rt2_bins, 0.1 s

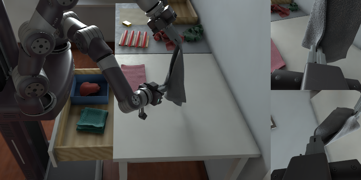R 581 -51 527, 64 -25 -73, -72 15 -68, 3. L 547 -75 309, 67 68 -30, 71 -71 -1, 3. Base. Camera 377 -855 1015, 5 74 -67, 100 -4 2

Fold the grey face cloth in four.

0 127 125 129 128 128 128 255 127 130 129 132 129 124 249 128 128 128
